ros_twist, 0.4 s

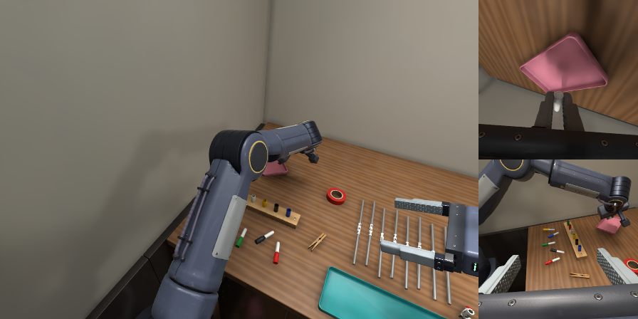R 437 -26 1061, 1 92 -38, 100 -2 -1, 110. L 700 364 876, 29 59 -76, -94 3 -33, 12. Camera 43 50 1447, 62 45 -64, 58 -81 0

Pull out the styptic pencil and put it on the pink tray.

right_twist: {linear: {x: 0.000, y: 0.000, z: 0.000}, angular: {x: 0.00, y: 0.00, z: 0.00}}
right_gripper: {position: 0.110}
left_twist: {linear: {x: 0.034, y: 0.007, z: -0.073}, angular: {x: 0.08, y: 0.60, z: -0.37}}
left_gripper: {position: 0.000}
